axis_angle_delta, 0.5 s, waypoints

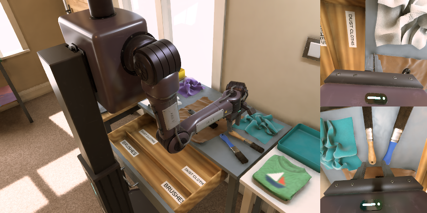R 476 -206 865, 7 1 -100, -100 0 -7, 46. L 326 129 821, 10 -1 -99, 99 -1 10, 2. Base. Camera -241 -683 1613, 45 67 -59, 78 -61 -10

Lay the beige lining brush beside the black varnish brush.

right position: 0.7 -8.1 -1.3; rotation: -0.20 0.98 0.06 1.5
left position: 0.0 0.0 0.0; rotation: 0.26 0.96 0.06 0.1; gripper: 0.3
base: 0.0 0.0 0.0
